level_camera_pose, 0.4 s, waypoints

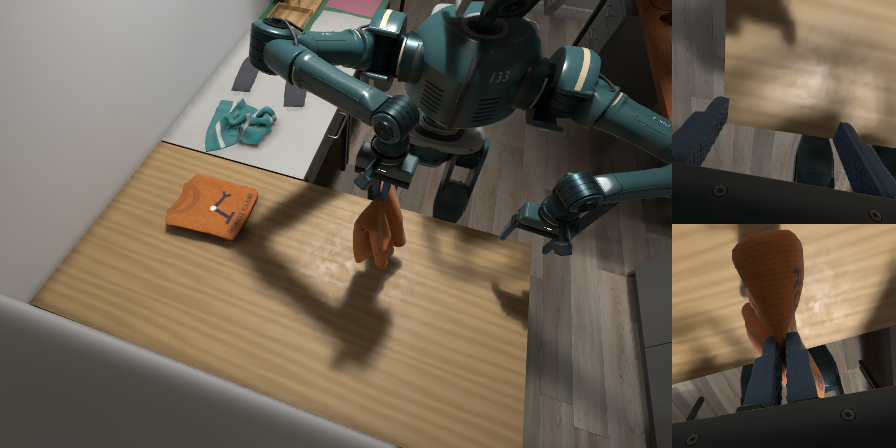R 102 595 419, 0 100 0, -92 0 39, 6. L 469 723 370, 1 100 0, -93 1 38, 90. Base. Camera 1673, 1 87 50, 100 -1 0
R525649355500600500408500539006 L617681343501600500407501538090 B500500500

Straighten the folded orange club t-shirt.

R525649355500600500408501539007 B507443419
